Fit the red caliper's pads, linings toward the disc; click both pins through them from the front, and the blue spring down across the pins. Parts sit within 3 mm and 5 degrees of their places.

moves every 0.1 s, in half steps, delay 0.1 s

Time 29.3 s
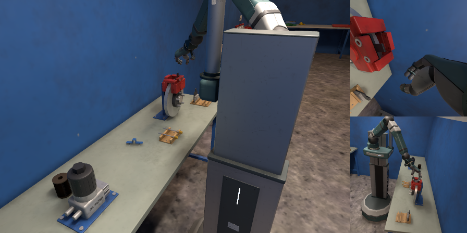C528 R515582598525576560408500538024t515528624i521567625m504567625e559475508

B552500499
B542500500
B529500500
B515500500
hold
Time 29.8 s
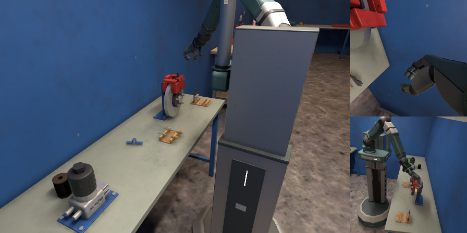C528 R527582619525576559408500538024t515528624i521567625m504567625e569475525

hold
hold
hold
hold
hold
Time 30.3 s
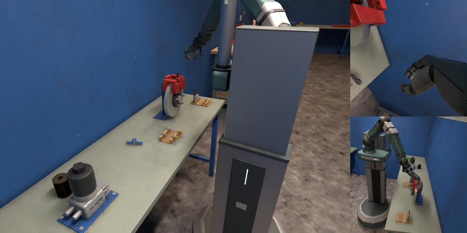C528 R527582619525576560408500538024t515528624i521567625m504567625e569475525

R500502500
R505520505
R510542511500502500500
R513564516500504500500
R515582520500504500500
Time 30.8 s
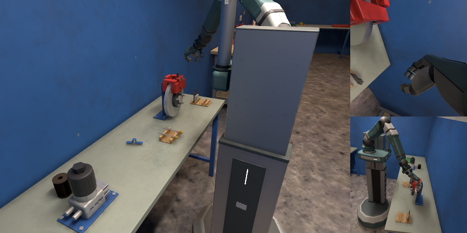C528 R528588620526576559408500539024t515528624i521567625m504567625e568481529

R519590523502504500500
R521594522502504500500
R520596519502504500500
R516596518500504500500
R515592516
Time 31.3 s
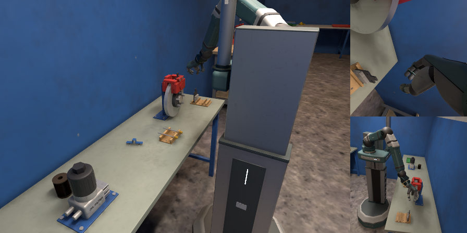C528 R533614626528576559410500543024t515528624i521567625m504567625e566501541

R511584513502502500500
R504566507
R502546500
R500524498
hold
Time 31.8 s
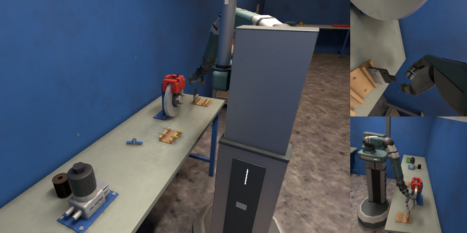C528 R535632628529576559410500544024t515528624i521567625m504567625e565515545

hold
hold
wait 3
R498516500
R498534500
R498542500
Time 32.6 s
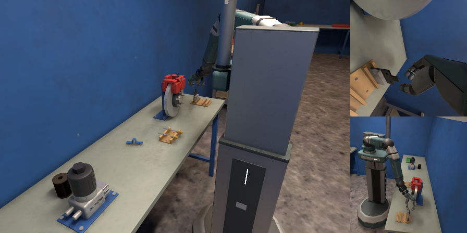C528 R535635628529576559410500544024t515528624i521567625m504567625e565518545

R498536500t500505500i500496500m500496500
R498522500
Ri500496500m500495500
R500502500t500504500i500496500m500495500
Ri500496500m500495500
